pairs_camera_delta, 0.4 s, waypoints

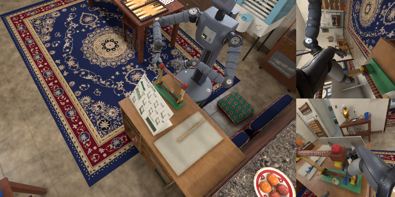R 110 -245 1590, 50 84 20, -76 54 -35, 6, tips 15 37 123, 15 69 126, 6 45 63, -10 43 56, -22 41 51. L 203 -256 1678, -69 64 35, 55 77 -33, 83, tips 15 3 124, 23 -94 125, 6 -96 125, -10 -40 66, -22 -39 59. Base. Camera 1499, 4 -50 -87

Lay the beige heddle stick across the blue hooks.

R: position x=+0 y=+1 z=+1 rotation rx=+0.1 ry=+0.0 rz=-0.1 grip=+17 thumb thumb_x=+0 thumb_y=-17 thumb_z=+1 index index_x=+0 index_y=+11 index_z=-1 middle middle_x=+0 middle_y=-1 middle_z=+5 ring ring_x=+0 ring_y=-3 ring_z=+2 little little_x=+0 little_y=-1 little_z=+3 | L: position x=-1 y=+1 z=+0 grip=-36 thumb thumb_x=+0 thumb_y=-21 thumb_z=+0 index index_x=+0 index_y=+18 index_z=+0 middle middle_x=+0 middle_y=+19 middle_z=+0 ring ring_x=+0 ring_y=+0 ring_z=+0 little little_x=+1 little_y=+0 little_z=+0 | base forward=+0 left=+0 turn_left=+0.0
